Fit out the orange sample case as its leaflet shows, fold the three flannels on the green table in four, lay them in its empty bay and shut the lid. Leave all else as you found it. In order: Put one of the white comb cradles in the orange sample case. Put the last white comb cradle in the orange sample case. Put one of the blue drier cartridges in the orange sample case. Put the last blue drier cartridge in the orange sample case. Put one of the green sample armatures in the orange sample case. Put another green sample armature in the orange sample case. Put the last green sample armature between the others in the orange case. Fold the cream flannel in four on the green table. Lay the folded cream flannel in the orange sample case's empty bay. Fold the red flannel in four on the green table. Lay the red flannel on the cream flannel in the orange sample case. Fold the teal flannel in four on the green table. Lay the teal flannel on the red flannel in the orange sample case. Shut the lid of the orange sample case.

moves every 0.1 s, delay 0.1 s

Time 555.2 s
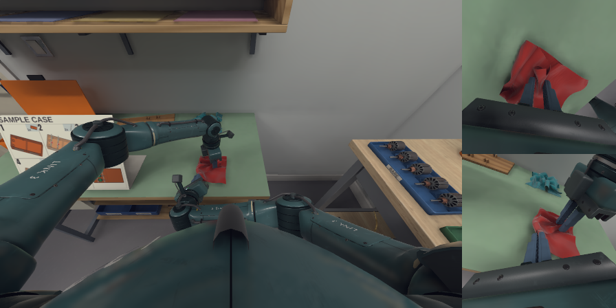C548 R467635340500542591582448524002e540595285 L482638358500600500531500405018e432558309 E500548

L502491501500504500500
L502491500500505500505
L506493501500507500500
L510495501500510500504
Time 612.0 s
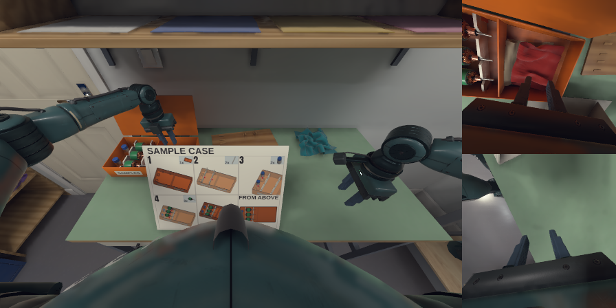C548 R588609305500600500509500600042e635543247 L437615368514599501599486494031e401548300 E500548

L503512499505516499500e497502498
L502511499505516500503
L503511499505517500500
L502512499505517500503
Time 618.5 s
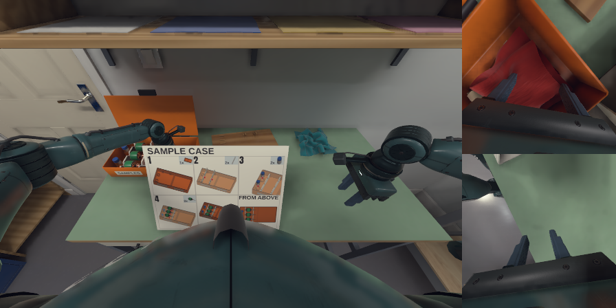C548 R588609305500600500509500600042e635543247 L444639362521597513554499416086e398559294 E500548

hold
L500491501500500501500
L499481502500499501490
L499474504500497502500
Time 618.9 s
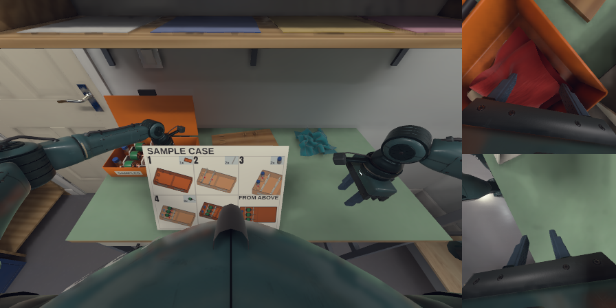C548 R588609305500600500509500600042e635543247 L444638362521597513554499416086e398559294 E500548

L498473506499494502481
L498473507498492502500
L498474507498491502496
L501478505496490500500e504487506
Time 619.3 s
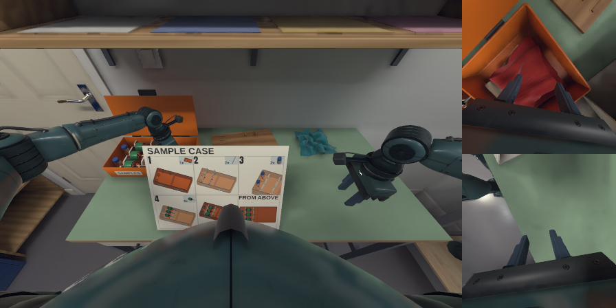C548 R588609305500600500509500600042e635543248 L443627365517598513560500420066e397554295 E500548

L504484503494488498497
L505487503493486498500
L505487503493485498497
L504486503493485497500
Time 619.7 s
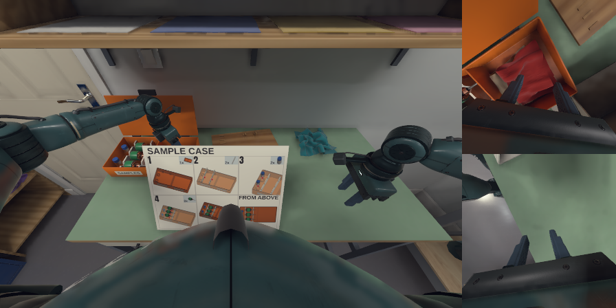C548 R588609305500600500509500600042e635543248 L444619366517598509573494432060e399550298 E500548

L505487503493486497500
L505487503492486497500
L505487503493487498500
L503492502496492499500
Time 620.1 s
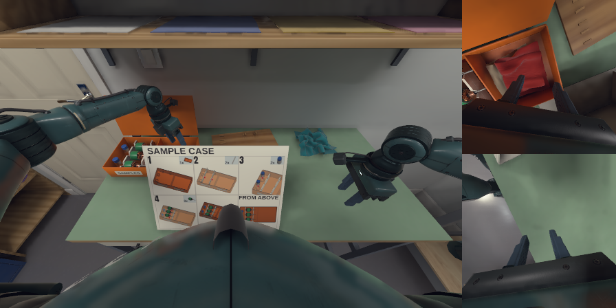C548 R588609305500600500509500600042e635543247 L447613368520598501586483452058e404548301 E500548

L501497500498497499497
hold
L499501500500500500500
hold
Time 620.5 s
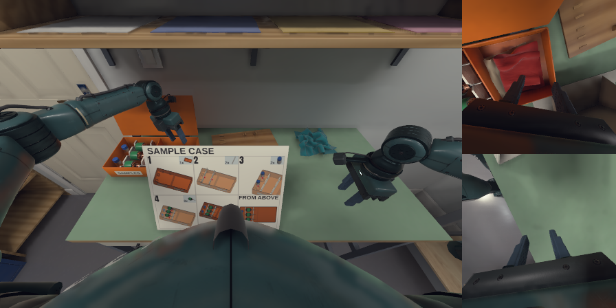C548 R588609305500600500509500600042e635543248 L447611368521598499588481457055e404548301 E500548

L500500500
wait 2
L506497499503506500500
L511494498505513501497
L514493498506516501500
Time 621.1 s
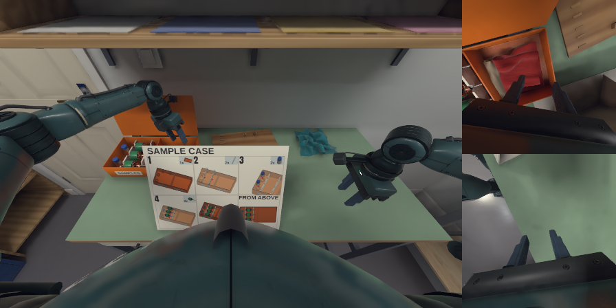C548 R588609305500600500509500600042e635543247 L449610368520598501584483449052e404547301 E500548

L515493498506517501500
L514493498506516501500e501493502
L514492498506516501497
L514493498505516500500
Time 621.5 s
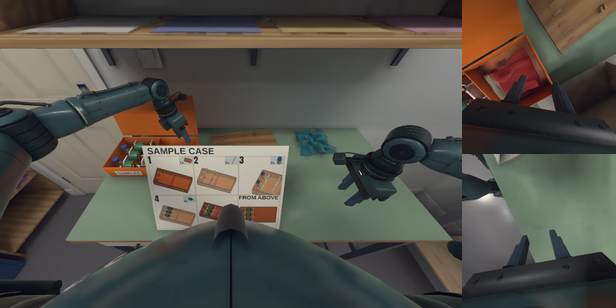C548 R588609305500600500509500600042e635543247 L454608367519598505572489432048e404546301 E500548

L515493498505517500500
L515493498506517501500
L514492498506516501497
L514493498506516501500
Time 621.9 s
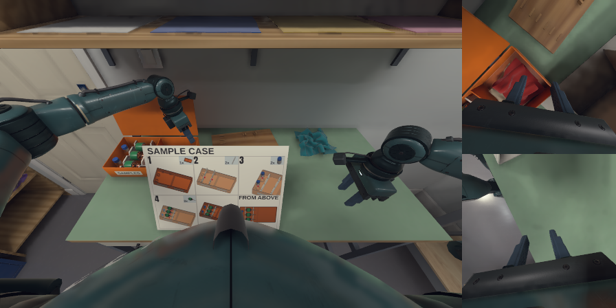C548 R588609305500600500509500600042e635543247 L460605366520598508554496416045e404545302 E500548

L514493498506516501500
L514493498506516501500
L514493498505516500497
L515493498505516500500
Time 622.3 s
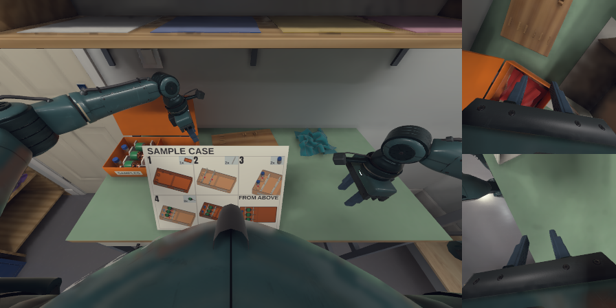C548 R588609305500600500509500600042e635543248 L466602365521597512533504406042e405544302 E500548

L514494498505515501500
L509495499504510501500
L503498499
hold
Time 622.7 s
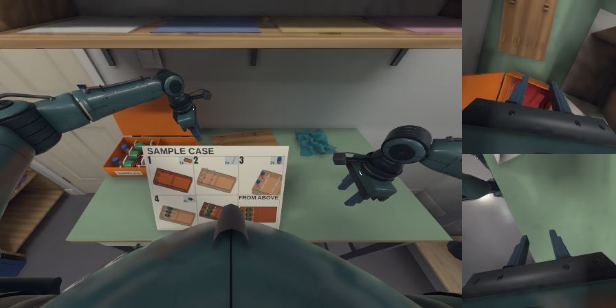C548 R588609305500600500509500600042e635543248 L471600364522597514515511402043e406543303 E500548

hold
hold
B500499500
B500497500
B500493500
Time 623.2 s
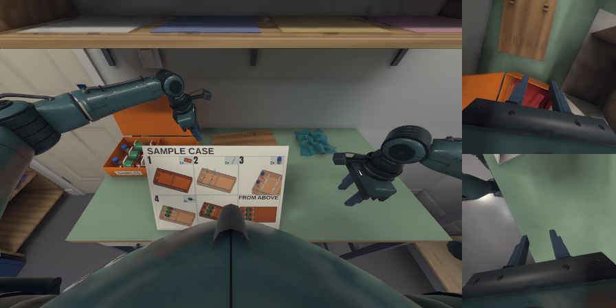C548 R588609305500600500509500600042e635543248 L471600364522597514516510402043e406543303 E500548

B500490500
B500487500
B500485500
B501483499
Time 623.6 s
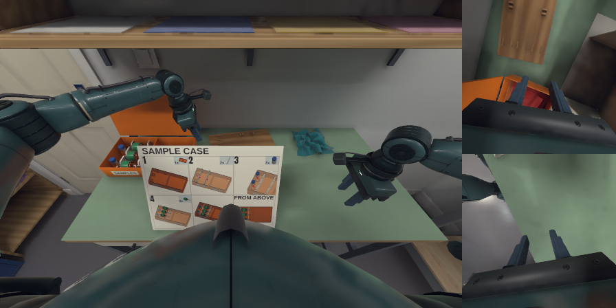C548 R588609305500600500509500600042e635543248 L471600364522597514516510402043e406543303 E500548

B501480499
B500477500
B500475500
B500473500
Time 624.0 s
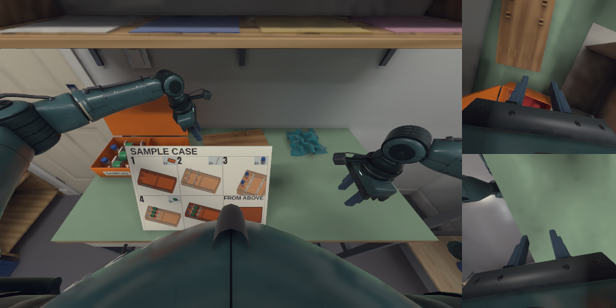C548 R588609305500600500509500600042e635543248 L471600364522597514516510402043e406543303 E500548

B501471499
B501469499
B501467499
B500465500
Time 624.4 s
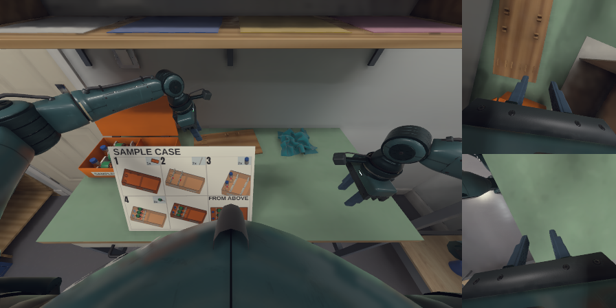C548 R588609305500600500509500600042e635543247 L471600364522597514516510402043e406543303 E500548

B500463500
B500463499
B501462499
B501461499
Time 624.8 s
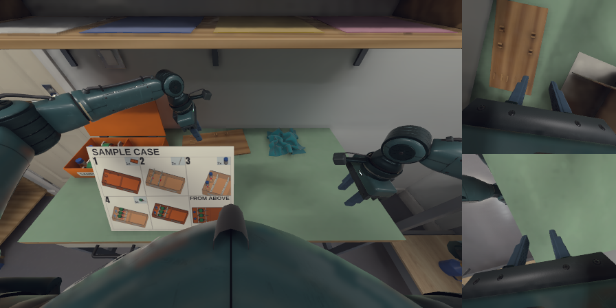C548 R588609305500600500509500600042e635543248 L471600364522597514516510402043e406543303 E500548

B501459500
B500458499
L501500500 B500458499
B501458499
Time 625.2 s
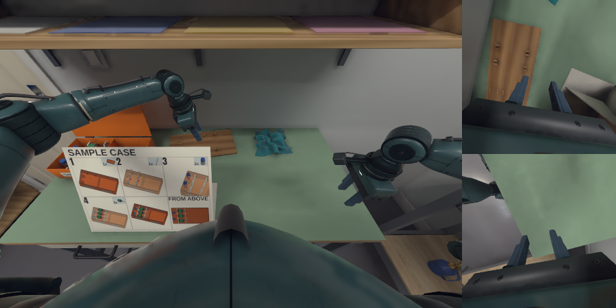C548 R588609305500600500509500600042e632543248 L471600364522597514516510402043e404543303 E500548

B501459500
B501459500
B501458499
B501458499
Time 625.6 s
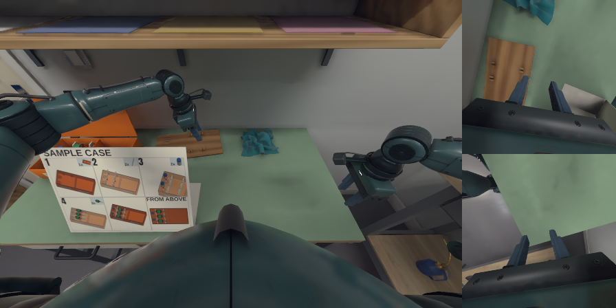C548 R588609305500600500509500600042e633543247 L471600364522597514516510402043e404543303 E500548

B500460499
B500461499
B500462499
B501463500
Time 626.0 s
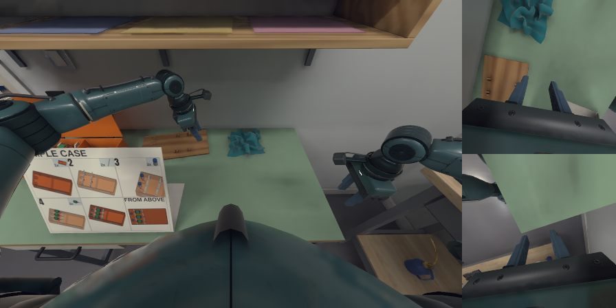C548 R588609305500600500509500600042e635543248 L471600364522597514516510402043e406543303 E500548

B501464500
B501466499
B500468499
B500470500
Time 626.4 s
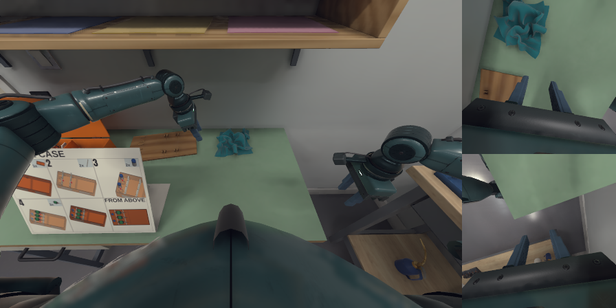C548 R588609305500600500509500600042e635543247 L471600364522597514516510402043e406543303 E500548

B500472500
B501475499
B501477499
B501479500
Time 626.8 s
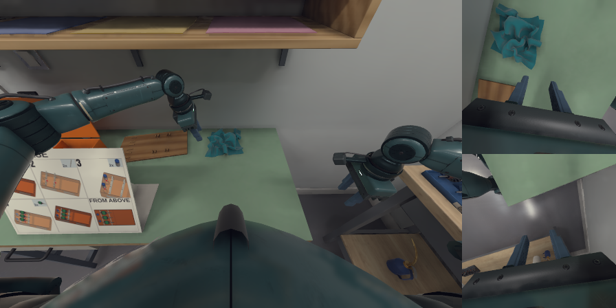C548 R588609305500600500509500600042e635543248 L471600364522597514516510402043e406543303 E500548

B500481500
B500484500
B500486500
B500489500
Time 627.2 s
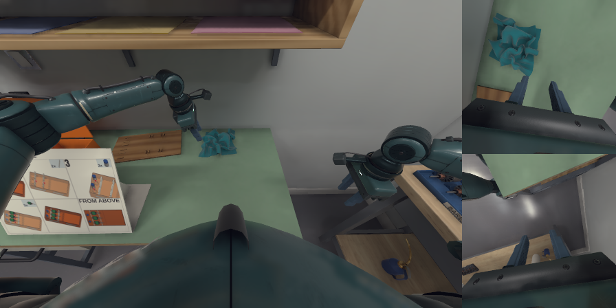C548 R588609305500600500509500600042e635543248 L471600364522597514516510402043e406543303 E500548

B500492500
B500495500
hold
hold
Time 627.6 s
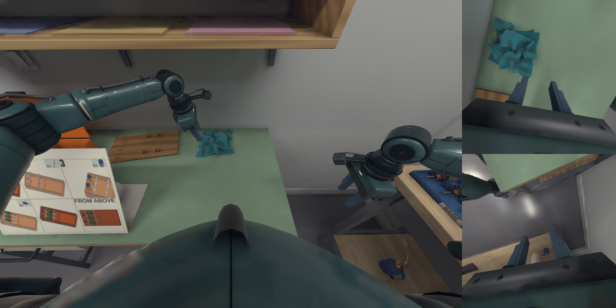C548 R588609305500600500509500600042e634543248 L471600364522597514516510402043e406543303 E500548

hold
R487502511502499500500 L498503503502501501500
R475505521503498501500 L496507506504503503500
R469506527504497501500 L495509508504503504500
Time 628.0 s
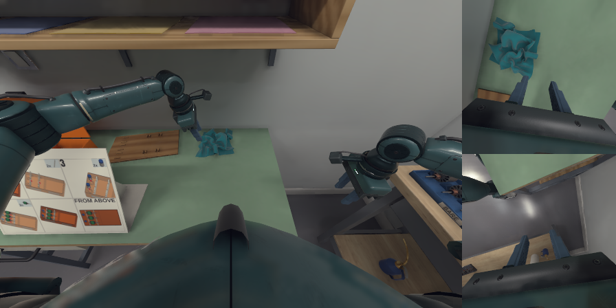C548 R585610308499600502508498600042e634544250 L470601365521596515515512402043e406543303 E500548

R470506527504497501500 L495509508504503503500
R470505526505497501500 L495508508505503503500
R470505526505497502500 L494508508505503503500
R469505526505497502500 L495508508505503503500
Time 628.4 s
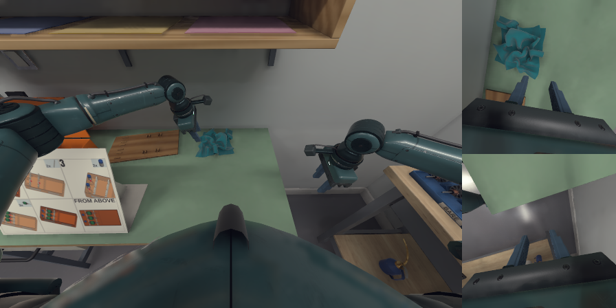C548 R571613320497600508503492600042e628552266 L468605369517596521509520402043e407545303 E500548

R468506527504497501500 L495508508505503503500
R469506527504497501500 L495508508505503504500
R469506526505497501500 L495508508504503504500
R470505526505497502500 L495508508504503503500
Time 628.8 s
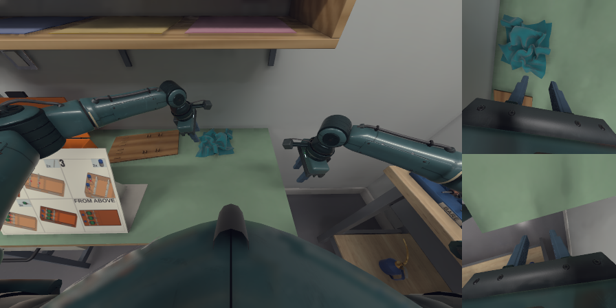C548 R557615331495599514499486599042e620558278 L466608372513595527503527404043e407546303 E500548

R470505526505497502500e479507524 L495508508505503503500
R469505526504497501500 L495508507505503503500
R468506527505497501500 L496508507505503504500
R470507527505497502500 L497510507504502503500
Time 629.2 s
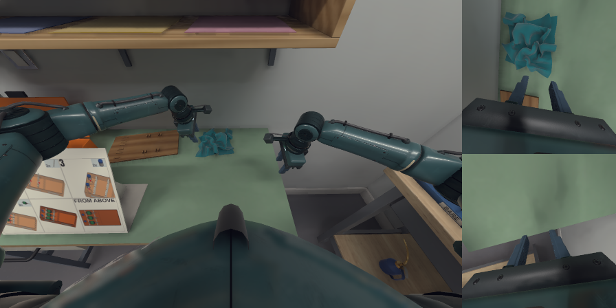C548 R546617341493598518496481598042e612560286 L464611375511594532498533405043e407547303 E500548

R471508528506497502500 L499512505503501502500
R471509529506498502500 L499513504503500501500
R470509529507498502500 L499513504503500501500
R470509529507498502500 L499513504503500501500
